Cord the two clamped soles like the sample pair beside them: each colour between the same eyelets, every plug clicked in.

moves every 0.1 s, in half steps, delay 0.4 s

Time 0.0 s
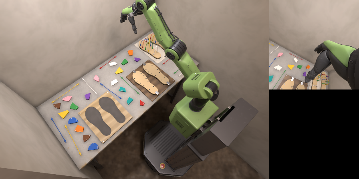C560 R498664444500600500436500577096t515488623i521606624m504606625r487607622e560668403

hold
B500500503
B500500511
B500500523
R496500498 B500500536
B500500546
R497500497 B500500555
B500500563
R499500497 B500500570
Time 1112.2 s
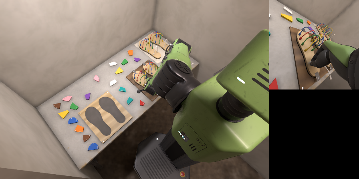C560 R535766403514599505502494600000t515538625i517552626m506544566r490541559e561656392

Rt500494499i499509500m500500506r500499506
Rt500494499i499511499m500500506r500499505
Rt500495499i499510498
R500498500500500500500i499505499
Rt500499500
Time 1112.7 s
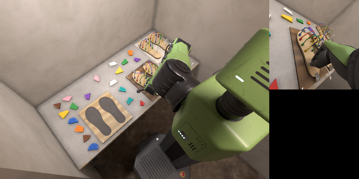C560 R535765403514599506502494600000t515536625i516554626m506544571r490540563e560655393

Ri500500501
hold
hold
hold
hold
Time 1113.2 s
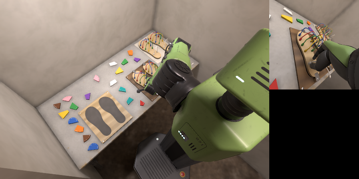C560 R535765403514599506502494600008t515531624i515563625m506544574r490540566e560655393

hold
hold
R496498500
R491496500502500501500
R485492500502498501500
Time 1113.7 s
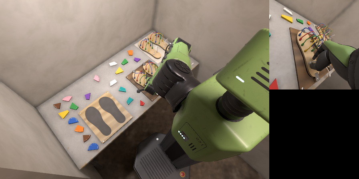C560 R535765403514599506502494600007t515531624i516563625m506544574r490540566e560655393

R480488500503498503500
R476476500505498503500
R471464500508496502500
R475458497510496502500
R481458498510498502500
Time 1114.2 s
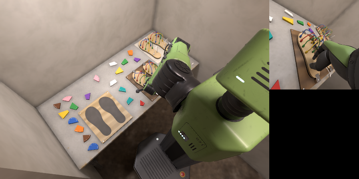C560 R532763403513599507501493600007t515531624i516563625m506544574r490540566e559655394

R489468499509500500500
R494480499506500501500
R496492498
hold
hold
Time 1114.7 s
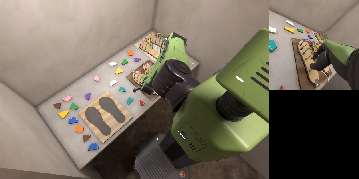C560 R527753403511598515499485599007t515531624i516563625m506544574r490540566e554650397

R488496492500492496500t500499500i500501500
R475492482497484492500
R465488471495476487500
R460488464494470484500
R458486458495468482500
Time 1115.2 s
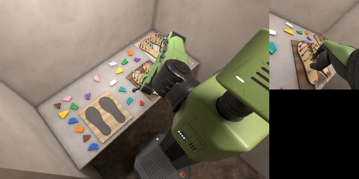C560 R525752403512598517497484599008t515531624i516563626m506544574r490540566e553650398

R459486459495468482500
R464486459494468484500
R466488460494468484500
R467488458494468484500
R467488456495468482500
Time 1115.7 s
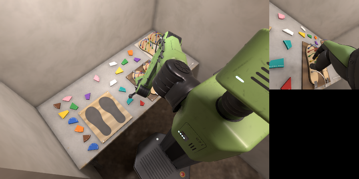C560 R515749393521596516469491595009t515530624i516563625m506544574r490540566e548651398

R471488458495468482500
R473490459494468484500
R473490459496468485500
R474492457496468485500
R476492456497468483500
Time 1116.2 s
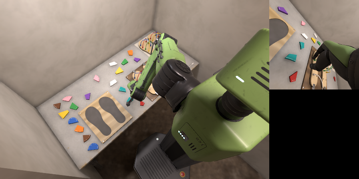C560 R507745382531593520442502581009t515530624i516563625m506544574r490540566e544654398

R477492454496468485500
R478494457496468485500
R478494457496466485500
R479496455496466485500
R480496453496466485500
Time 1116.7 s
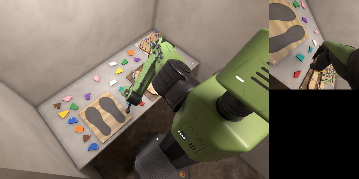C560 R500743371538589526422515561009t515530624i516563625m506544574r490540566e541659395

R480496453496466485500
R482496452496468485500
R482496452496468485500
R481496450496466485500
R481496450496466485500
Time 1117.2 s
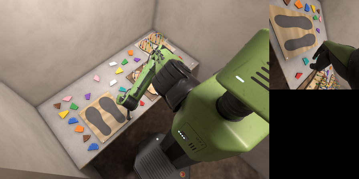C560 R495741359540584536410529533009t515530624i516563625m506544574r490540566e541667389

R483496450496468485500
R487496457497472488500
R492498465498478490500
R496498476499486493500
R496498485499492497500
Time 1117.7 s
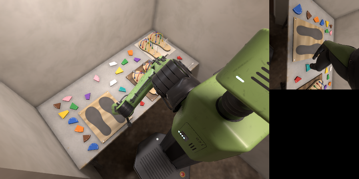C560 R490740347539580545409542505009t515530624i516563625m506544574r490540566e541677379

R499500493498496499500
hold
hold
hold
B500500504
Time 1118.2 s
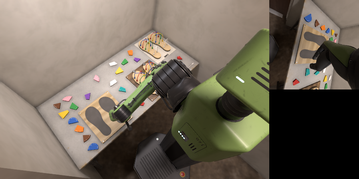C560 R488739341538579549412547493009t515530624i516563625m506544574r490540566e541682374

B500500516
B500500534
B500500550
R497498497 B500500561
B500500567
R499500497500498500500 B500500567
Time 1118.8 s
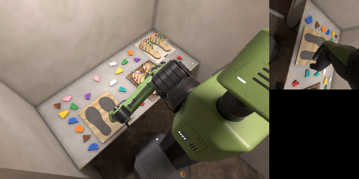C560 R486740337535579550412547488009t515530624i516563625m506544574r490540566e537682373

B500500561
R502500501 B500500550
B500500535
B500500518
R501500503 B496500504
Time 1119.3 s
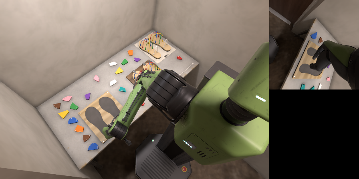C560 R479739315522579558418547468009t515530624i516563625m506544574r490540566e520682362

R501500503500502500500 B486500498
B473500498
B461500499
B451500500
B443500500
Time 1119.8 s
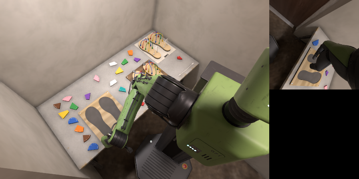C560 R479740311519578559420547463009t515530624i516563625m506544574r490540566e517682360

B438500500
B435500500
B435500500
B437500500
B442500500
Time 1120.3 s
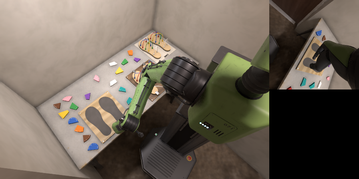C560 R495739333519579559420547463009t515530624i516563625m506544574r490540566e534682381

B450500500
B460500500
B472500500
B484500500
B495500497
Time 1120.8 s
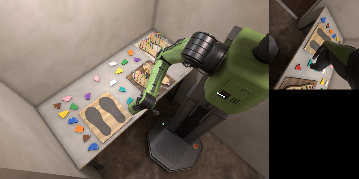C560 R515739359519579559420546463009t515530624i516563625m506544574r490540566e553682407

B500500488
B501500473
B500500458
R504500506 B500500446
B500500436
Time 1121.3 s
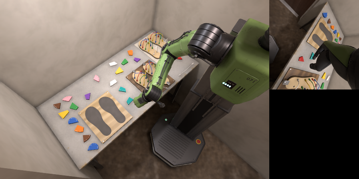C560 R520739366519579559419547464009t515530624i516563625m506544574r490540566e558682414

B500500429
B500500426
B500500426
B500500429
B500500435
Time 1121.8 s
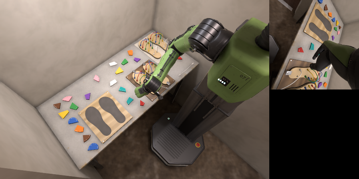C560 R525739385531579553414547481009t515530624i516563625m506544574r490540566e572681424

B500500445
B500500457
B500500471
B500500486
R498498499
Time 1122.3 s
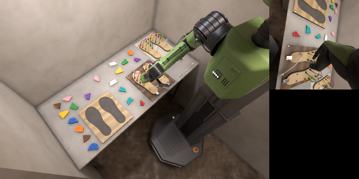C560 R536740406543579544412547503009t515530624i516563625m506544574r490540566e592681432

hold
R498500499
hold
hold
R505504498499492497500
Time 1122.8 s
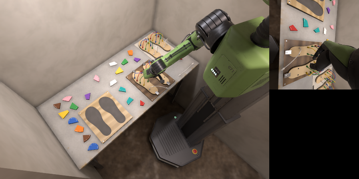C560 R539739410546579542412547508009t515530624i516563625m506544574r490540566e596682433

R511508494498482495500
R519512491497472492500
R523516489495466491500
R528518487493464490500
R531520486493464490500
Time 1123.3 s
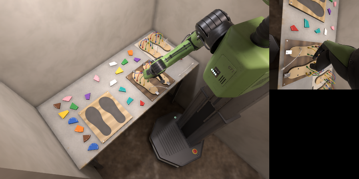C560 R540740410544578544413548502009t515530624i516563625m506544574r490540566e597681433

R532522484493464490500
R534524483494464489500
R537526482494464489500
R542528482494464489500
R542532482493464490500
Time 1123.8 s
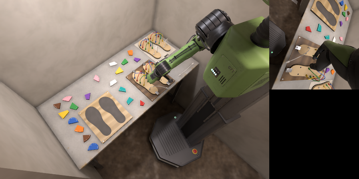C560 R547745407535577553421555472009t515530624i516563625m506544574r490540566e606680431

R543536483493464490500
R543540483494464489500
R543542483496466489500
R534536485497474492500
R522526490498482495500
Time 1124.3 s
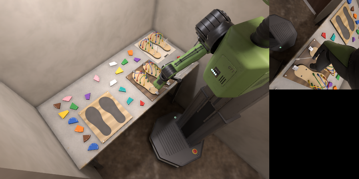C560 R557753403524577559441560446009t515530624i516563625m506544574r490540566e617680425

R513516495499490497500
R508510497498496499500
R503504497500498500500
hold
R500500500500500500500
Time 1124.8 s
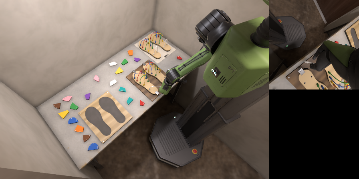C560 R564761400516577562458562434009t515530624i516563625m506544574r490540566e622680419

R500500500
Ri500499500
R499506502501502498500t500505499i500495499m500500499r500500499
R499514506503504497500t500502500i500498500m500499500r500501500
R498518508t500504499i500496499m500500499
R499514506503502499500t500500501i500501501m500500501r500500501
R500510504501502498500t500502499i500497499m500500499r500499500
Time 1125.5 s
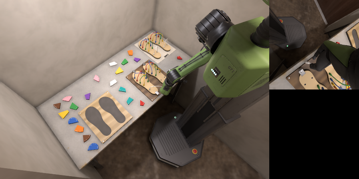C560 R564762400515577562459562433008t515530624i516563625m506544574r490540566e622680419

R499506502t500499501i500502501m500500501
Ri500501500
hold
hold
R498504504
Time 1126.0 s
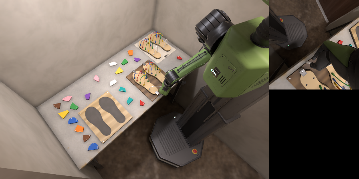C560 R564766401518576563458564435003t515534624i516559625m506544574r490540566e621681418

R498508508499500502500
R499510511500500504500
R501510512
R501510507
R500508504
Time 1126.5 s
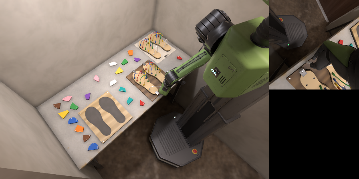C560 R564767402518576563458564435005t515532625i516561625m506544575r490540566e620681419

hold
hold
R500500500t500505500i500496500
Rt500506500
Rt500506500i500495500
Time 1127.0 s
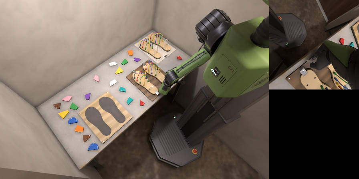C560 R564769404517576563457563435005t515532625i516561625m506544575r490540566e620681420

Rt500506500i501495500
Rt500506500i501495500
Rt500507500i501494500
Rt500507499i500498499
Rt500506498i501494498m500500499
Rt500509497i501490497m500500497r500501498
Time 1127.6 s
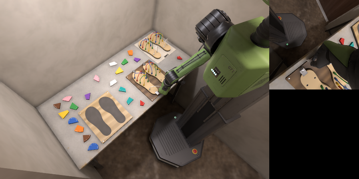C560 R564769404517576563457563435000t515539625i516556626m506544575r490540566e620681420

Rt500507497i501490497r500500497
Rm500500497
Rm500500497r500500497
Ri501492498m500500497
Rm500500497r500501498
